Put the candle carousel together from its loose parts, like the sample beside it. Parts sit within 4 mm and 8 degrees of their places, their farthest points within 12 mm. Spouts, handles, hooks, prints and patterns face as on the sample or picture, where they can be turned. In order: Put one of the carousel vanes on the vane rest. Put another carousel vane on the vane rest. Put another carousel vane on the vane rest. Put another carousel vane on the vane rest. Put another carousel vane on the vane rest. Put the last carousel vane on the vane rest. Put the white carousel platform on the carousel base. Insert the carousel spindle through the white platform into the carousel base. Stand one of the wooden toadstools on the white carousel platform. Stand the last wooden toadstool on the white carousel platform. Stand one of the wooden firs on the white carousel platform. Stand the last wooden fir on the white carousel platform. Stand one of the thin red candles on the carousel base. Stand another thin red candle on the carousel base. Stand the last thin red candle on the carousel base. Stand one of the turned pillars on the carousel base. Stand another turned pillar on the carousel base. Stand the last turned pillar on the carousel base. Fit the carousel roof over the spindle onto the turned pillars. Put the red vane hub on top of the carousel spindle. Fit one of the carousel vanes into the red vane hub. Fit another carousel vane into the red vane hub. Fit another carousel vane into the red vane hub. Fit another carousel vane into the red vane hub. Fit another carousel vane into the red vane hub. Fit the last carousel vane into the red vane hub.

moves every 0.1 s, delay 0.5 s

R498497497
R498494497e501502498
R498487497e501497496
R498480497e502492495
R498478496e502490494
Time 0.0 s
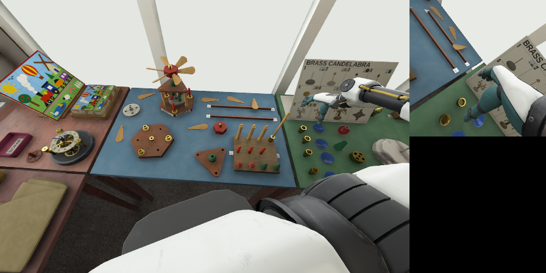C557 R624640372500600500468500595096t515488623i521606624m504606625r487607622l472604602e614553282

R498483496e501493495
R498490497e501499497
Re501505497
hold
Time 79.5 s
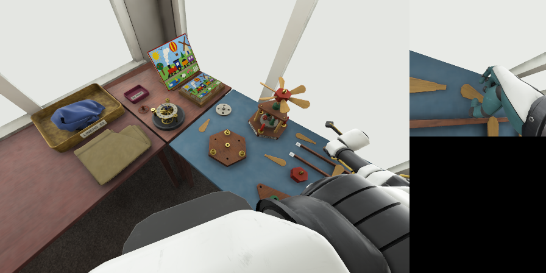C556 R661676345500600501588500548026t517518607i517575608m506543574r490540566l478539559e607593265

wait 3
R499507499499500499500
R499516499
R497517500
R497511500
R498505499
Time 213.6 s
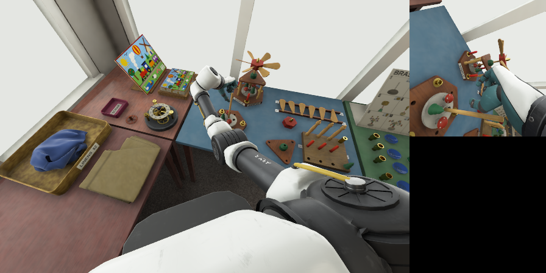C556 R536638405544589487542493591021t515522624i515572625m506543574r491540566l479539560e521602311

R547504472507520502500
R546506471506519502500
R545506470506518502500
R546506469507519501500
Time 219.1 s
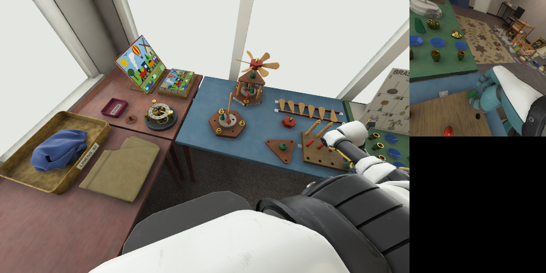C556 R666669321522597514555500417018t515524624i515571625m506543574r491540566l479539560e607591268

Ri500496500
Rt500504500i500496500
Rt499504500i500495500
Ri500495500
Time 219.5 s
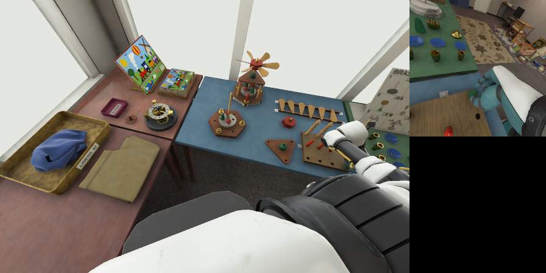C556 R666669321522597514555500417011t515528624i516566625m506543574r491540566l479539560e607591268

Rt500502499i500497499
Rt501506498i501494498m500500498r499500498l500500498
Rt502511496i502490496m500500497r500500497l500500497
R498496500m500500497r500500497
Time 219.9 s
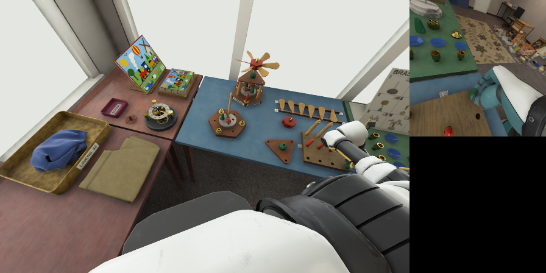C556 R666669321522597514555500417005t515533624i516562626m506543574r491540566l479539560e607591268

R498491500t501511497i501490497m500500497r500500497l501500497
R499486499i501490497m500500497r500500497
R499484499m500500497r500500497l501501498
R498484500m500500497r500500497l500500498
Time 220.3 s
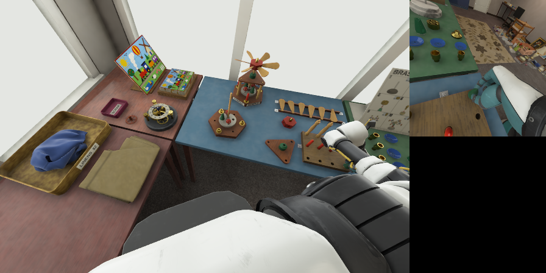C556 R666669321522597514555500417003t515534624i516560625m506543573r490540565l479539559e607591268

R497489500
Rm500500497r500501497l500500498
hold
Rm500500497l500501498
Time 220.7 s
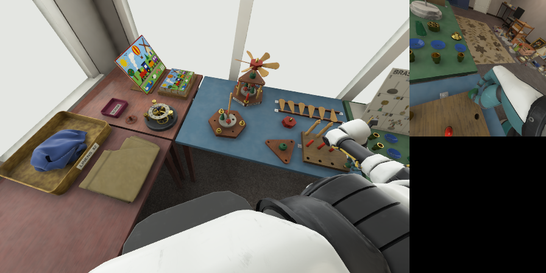C556 R667666321522596514555500417002t515535624i516559625m506544569r490540561l479539556e609587268

R497496500499499500500
R489487507496494501500m500501498r499501499l500501499
R480477516493487502500
R470474524490480502500
R462477526488476503500r500502499l500501499
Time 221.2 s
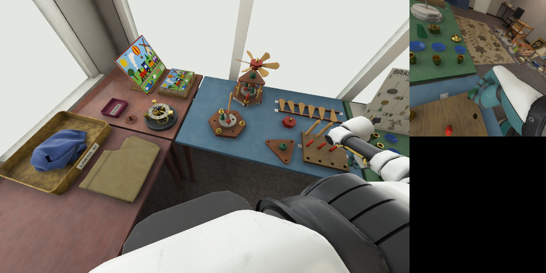C556 R666663321522597514555500417002t515535624i516559625m506544565r491540558l479540553e612582268

R457480528488474503500
R456484527490473503500
R455488526491473503500
R454490526493473503500
